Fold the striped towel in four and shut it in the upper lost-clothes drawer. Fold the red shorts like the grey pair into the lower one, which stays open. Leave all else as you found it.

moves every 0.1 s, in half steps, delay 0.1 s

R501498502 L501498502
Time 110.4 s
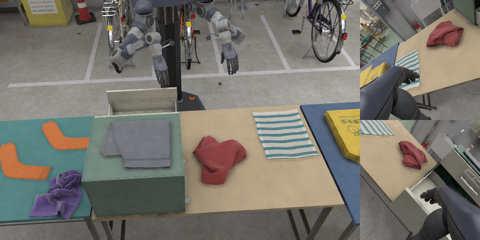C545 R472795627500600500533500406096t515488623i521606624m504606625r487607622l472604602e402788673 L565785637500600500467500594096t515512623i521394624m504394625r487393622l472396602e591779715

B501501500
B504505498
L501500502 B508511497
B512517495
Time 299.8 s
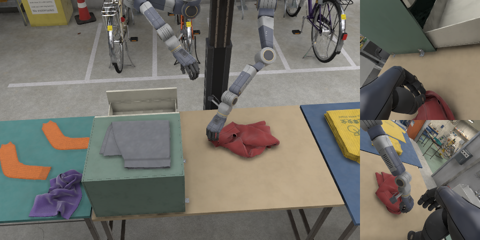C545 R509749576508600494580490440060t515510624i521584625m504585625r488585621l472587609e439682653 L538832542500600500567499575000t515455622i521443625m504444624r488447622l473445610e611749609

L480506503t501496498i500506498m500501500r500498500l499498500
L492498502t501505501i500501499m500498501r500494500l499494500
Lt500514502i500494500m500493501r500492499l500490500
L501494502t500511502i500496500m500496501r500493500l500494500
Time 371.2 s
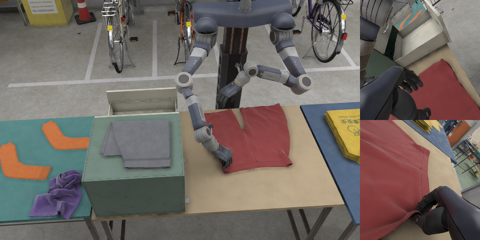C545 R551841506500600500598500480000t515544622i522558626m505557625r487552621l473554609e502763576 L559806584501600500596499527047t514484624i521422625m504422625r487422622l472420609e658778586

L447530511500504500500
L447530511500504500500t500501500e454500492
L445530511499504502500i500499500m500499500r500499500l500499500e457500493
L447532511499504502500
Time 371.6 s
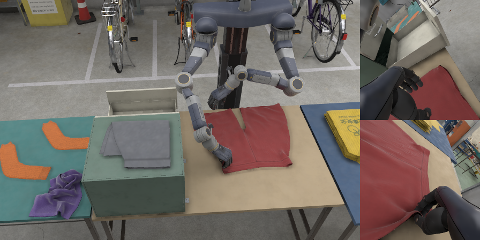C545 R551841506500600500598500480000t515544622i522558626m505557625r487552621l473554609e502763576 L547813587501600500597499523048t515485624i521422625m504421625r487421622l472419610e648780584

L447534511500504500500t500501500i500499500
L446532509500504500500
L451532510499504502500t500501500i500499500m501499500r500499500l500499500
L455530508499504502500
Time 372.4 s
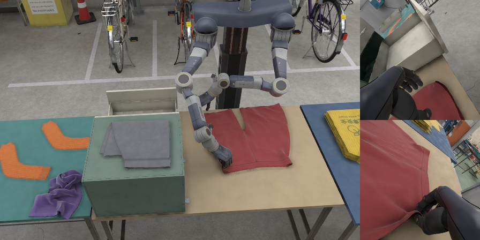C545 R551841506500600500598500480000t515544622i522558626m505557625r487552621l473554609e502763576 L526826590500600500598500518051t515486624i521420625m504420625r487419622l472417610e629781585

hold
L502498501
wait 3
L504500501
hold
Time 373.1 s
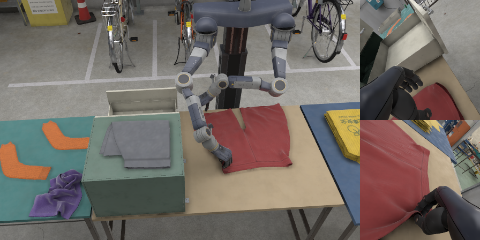C545 R551841506500600500598500480000t515544622i522558626m505557625r487552621l473554609e502763576 L525827590500600500598500518051t515486624i521420625m504420625r487419622l472417610e628781585

hold
hold
L496504501
L492510500499500502500
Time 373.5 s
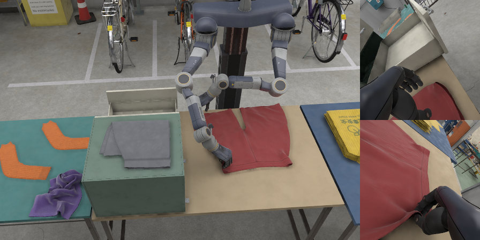C545 R551841506500600500598500480000t515544622i522558626m505557625r487552621l473554609e502763576 L525827590500600500598500518051t515486624i521420625m504420625r487419622l472417610e629781585

L485518498499500504500
L483524498499500504500e490502503
L483528498499502504500
L483530498498502507500
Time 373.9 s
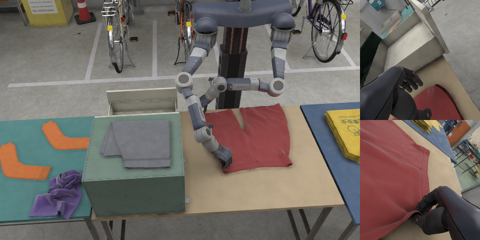C545 R551841506500600500598500480000t515544622i522558626m505557625r487552621l473554609e502763576 L522832589498600500598502517051t515486624i521420625m504420625r487419622l472417610e627782586

L485532500
L488532501
L490532501501500502500
L492530500
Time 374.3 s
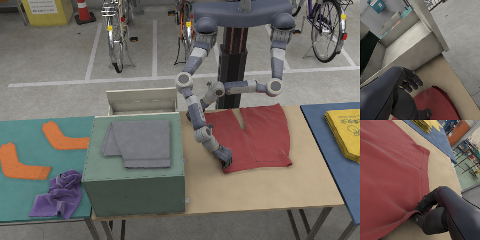C545 R551841506500600500598500480000t515544622i522558626m505557625r487552621l473554609e502763576 L518839588495600499599505516051t515486624i521420625m504420625r487419622l472417610e625784588

L496524501
L501518502
hold
L503506503
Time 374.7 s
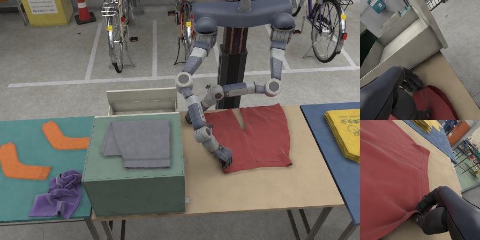C545 R551841506500600500598500480000t515544622i522558626m505557625r487552621l473554609e502763576 L517843588495600499599505516051t515486624i521420625m504420625r487419622l472417610e623786590

hold
L502506501
hold
Lt501498501i500501500m500501500r500505500l500505500
L505504503499500496500t501492500i500504500m500502500r500506500l500506500
L505504503500500494500t500495500i500505500m500505500r500504500l500503500
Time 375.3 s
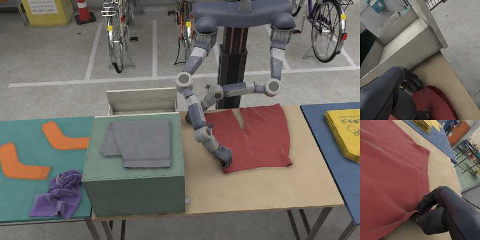C545 R551841506500600500598500480000t515544622i522558626m505557625r487552621l473554609e502763576 L517843588495600499599505516052t515487624i521420625m504420625r487420622l472418610e623786590

L505504503502500493500t500495500i500503500m500502500r500504500l500503500
L507502502502500491500t501500500r500501500l501500500
L507500502502500491500t501498500i500502500m500501500r500505500l501505500
L505500503500500494500t501490498i500507499m500504499l500505500
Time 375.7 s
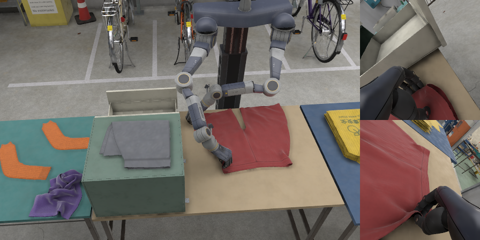C545 R551841506500600500598500480000t515544622i522558626m505557625r487552621l473554609e502763576 L518844588501600500599499516043t515481624i521424625m504423625r487426622l472423610e621784589

L507502502501500496500t501482496i499511498m500507498
L509502502t501480496i499512498m500507499r500503500l500503500
L507500502t501485496i500509498m500506499r500504500l500503500
L505498503t501490498i500507499m500506500r500505500l500505500
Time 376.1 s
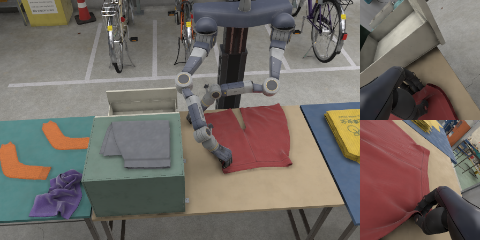C545 R551841506500600500598500480000t515544622i522558626m505557625r487552621l473554609e502763576 L519844589505600501599495516020t516467621i520434624m505429624r487430622l472428610e620783588

L505498503t501493498i500506499m500506499r500505500l500505500
L507500502t500494499r500504500l500505500
L507500504t500494499i500506499m500505500r500505500l500505500
hold
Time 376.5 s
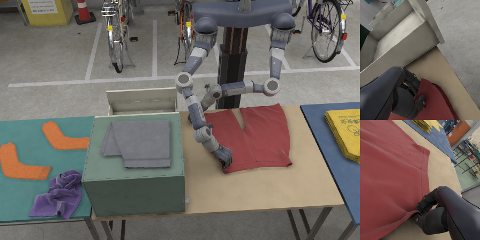C545 R551841506500600500598500480000t515544622i522558626m505557625r487552621l473554609e502763576 L520844589505600501599495516005t516458620i521440623m505436623r487435622l472433610e621784588

L505498503t501494498i500506499m500504500r500504500l500503500
L507498502t501493498i500507499m500504500r500504500l500503500
L507500502m500504499l500503500
L505500503t501492497i500508498r500503499l501503500e503496495
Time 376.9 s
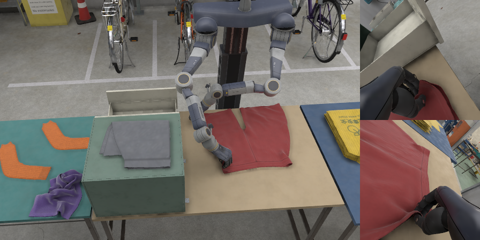C545 R551841506500600500598500480000t515544622i522558626m505557625r487552621l473554609e502763576 L521844589505600501599495516002t516457620i521442624m505439624r487440622l472438610e622784588

L505500503t501491497m500504499r500503499l501503500
L505500503i499509497
Lr500502500
Lt501490496i499510497m500504499r500502500l500502500
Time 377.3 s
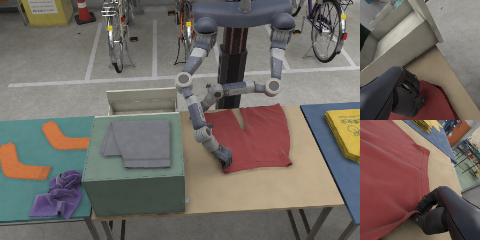C545 R551841506500600500598500480000t515544622i522558626m505557625r487552621l473554609e502764576 L521844589505600501599495516001t516457621i521442624m505441624r487443621l473442610e623784588

Lr500502500
Lt501489496
Lm500504499r500502500
Ll500501500
R503496503 L502498501t501488495i500511496m500505498
R503490503 L504488501
R502480501500502500500e497488497 L505476503r500501500
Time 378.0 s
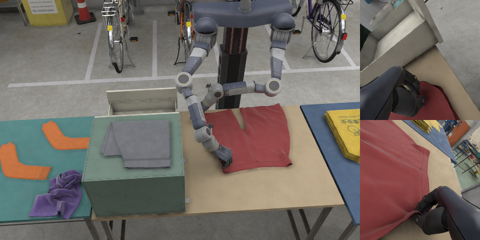C545 R551841506500600500598500480000t515544622i522558626m505557625r487552621l473554609e502763576 L522843589505600501599495516000t516457621i521442625m504442625r487446622l473444610e623784588

R505470503e493480496 L507462502498500501500
R507464504e489478499 L509450504
R509460504e490480501 L514444504
R512458505499500498500e491480498 L516442506
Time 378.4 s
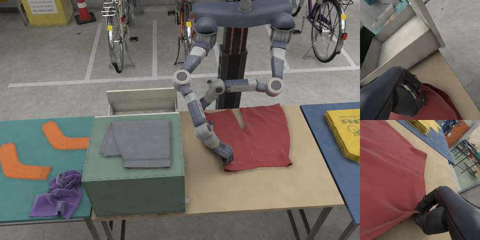C545 R552835506500600500598500479000t515544622i522558626m505557625r487552621l473554609e499760576 L523834589505600500599495516000t516458621i521442625m504442625r487446622l473444610e624782586

R516458504499502498500 L520444505l500501500
R518462505 L524446506
R522462506 L531446506
R527462507r500499500 L536448509500502500500
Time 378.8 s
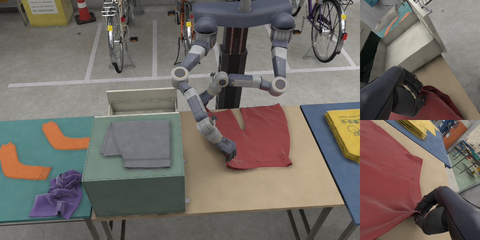C545 R556826506501600500598499478000t515544622i522558626m505557625r487552621l473554609e497755576 L528822590505600500599495516000t516458621i521442625m504442625r487446622l473445610e628779583

R531462506500502500500 L540452510e529482486
R533464507 L542454509e532484487
R533468507 L544456509e531490493
R533472507499502498500 L544460510e534492495
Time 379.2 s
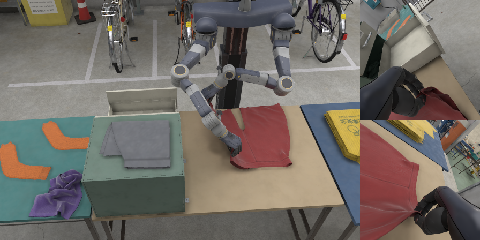C545 R562818507501600500597499478000t515544622i522558626m505557625r487551621l473554609e497751575 L536812591504600500599496516000t516458621i521442625m504442625r487446622l473445610e634776581

R533472507 L546462510
R536474509e510480493 L549464511
R540476510500502500500 L553466512
R542476509m500495498 L555468512500502500500
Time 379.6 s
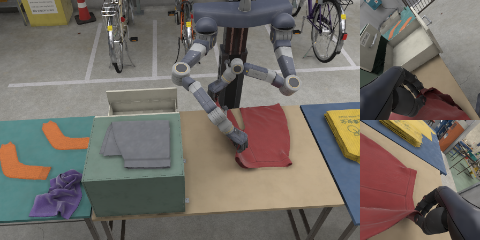C545 R569813508501600500597499476000t515544622i522558626m505557625r487551621l473554609e498747573 L547804593504600500599496516000t516458621i521442625m504442625r487446622l473445610e642774580

R542480509499502498500 L555472512
R540482508 L555476512500500500500
R540486508500502500500i498487495l500499500 L555482512e553496510
R542488509498504501500m500495498 L557484511
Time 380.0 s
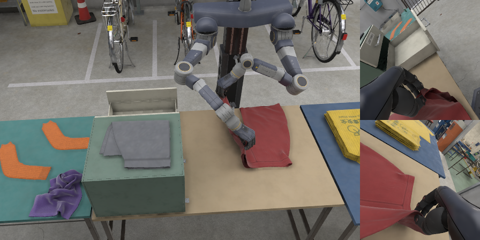C545 R578809510502600500597498475000t515544622i522558626m504556625r487551621l473554609e501744571 L559798595504600500599496515000t516458621i521442625m504442625r487446622l473445610e652774581

R544490510e524488489 L560486513500502500500
R542492509499502498500e526488489 L560488514
R542492509499502498500i500487495e528494488 L560490513500500500500
R542494509e526500491 L560492513
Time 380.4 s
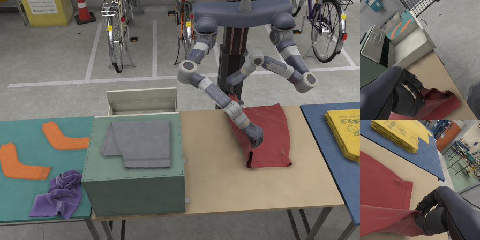C545 R588807511503600499596497473000t515544622i520558626m504556625r487551621l473553609e506741569 L572795597503600500599497515000t516458621i521442625m504442625r487446622l473445610e664774585

R544494510499502498500e528500490 L560494513500500500500
R542496509499504498500e530496490 L560494513
R542496509 L558498513500502500500
R542500509 L558502513
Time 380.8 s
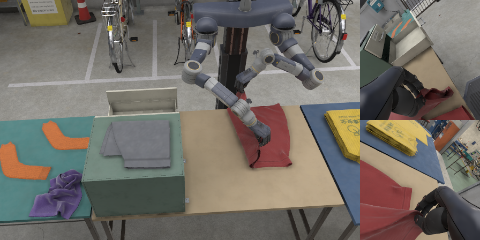C545 R597807513503600499596497471000t515544622i521558626m504556625r487551621l473553609e511740567 L585794599503600500599498515000t516458621i521442625m504442625r487446622l473445610e677776594

R542504509500502500500 L558506513
R542506509500504500500 L558508513500500500500
R540510510 L558512513
R540510510498502499500 L557514511
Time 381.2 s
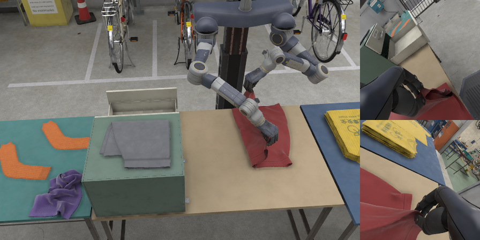C545 R607808514503600499595497469000t515544622i521558626m504556625r487551621l473553609e518740566 L598796602502600500599498514000t516458621i521442625m504442625r487446622l473445610e689779610

R538510510498502499500e534502495 L557516511500502500500
R538512508499502498500e534504497 L555518512
R538514508499502498500e538510496 L553522510500500500500
R536518509 L553524510
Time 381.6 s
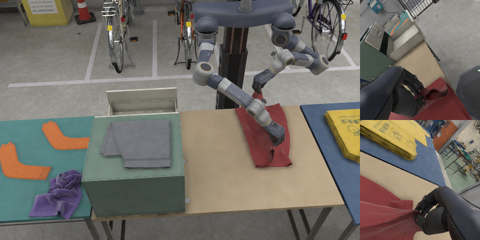C545 R616811515504600499595496468000t515544622i521558626m504556625r487551621l473553609e525741565 L610800604501600499599499513000t516458621i521442625m504442625r487446622l473445610e698781633

R535520507499502498500 L553528510
R533522507499504498500 L549534511500500500500
R531524508 L546536510
R531524508 L544538509e500474568
